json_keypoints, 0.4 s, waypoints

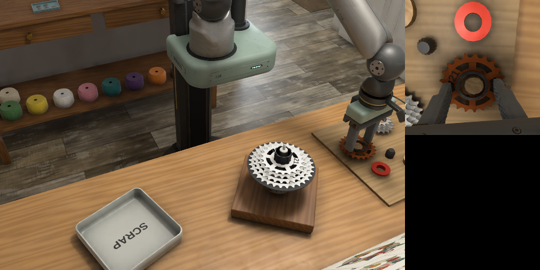R 603 134 37, 0 0 -100, 13 -99 0, 54. Base. Camera 1123 -512 711, -68 30 -66, 41 91 0
{"arm": {"points": [603.7, 134.1, 157.1, 598.6, 170.9, 37.2, 608.3, 97.9, 37.0]}, "base": [0.0, 0.0, 0.000]}

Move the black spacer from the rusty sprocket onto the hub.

{"arm": {"points": [603.6, 134.1, 152.1, 598.6, 170.9, 32.2, 608.3, 97.9, 32.0]}}
